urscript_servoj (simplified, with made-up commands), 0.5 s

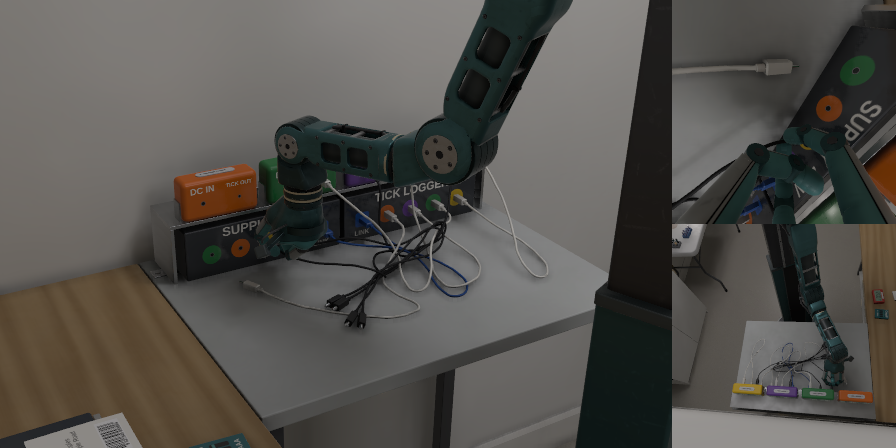R joints -4 14 73 1 -89 27, 532 -9 861, 56 -24 -79, 72 -32 61, 15, tips 0 30 106, 7 4 149, -8 5 150. Torso joints 826. Base. Camera -411 1004 1563, 57 -70 -43, -77 -63 0
servoj([-0.0634, 0.2360, 1.2784, 0.0255, -1.5446, 0.4746])
rq_move(228)
set_thumb([0.000, 0.030, 0.106])
set_index([0.007, 0.004, 0.149])
set_middle([-0.008, 0.005, 0.150])
set_torso([0.826])
set_base([0.000, 0.000, 0.0000])

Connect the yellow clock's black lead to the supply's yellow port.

servoj([-0.0483, 0.2828, 1.2093, 0.0259, -1.5232, 0.4590])
rq_move(221)
set_index([-0.011, -0.006, 0.135])
set_middle([0.011, -0.006, 0.135])
